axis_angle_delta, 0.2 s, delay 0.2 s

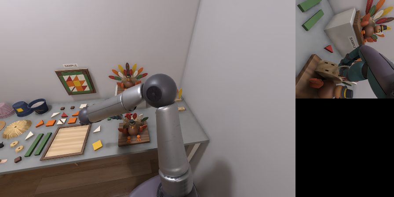R 514 139 143, -5 -53 -84, 97 -23 9, 0, tips 15 39 124, 25 52 126, 6 54 125, -10 42 56, -22 42 51. Base. Head -20 40. Camera 22 127 681, 72 -26 -64, -34 -94 0

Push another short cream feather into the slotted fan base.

position: -0.1 -0.4 -0.6; rotation: -0.10 0.13 -0.99 0.5; thumb: 0.4 1.7 -0.6; index: -0.3 -1.0 -0.4; middle: -0.1 -0.8 -0.4; ring: 0.0 0.0 0.0; little: 0.1 -0.1 0.0
base: 0.0 0.0 0.0
head: 0.2 0.1
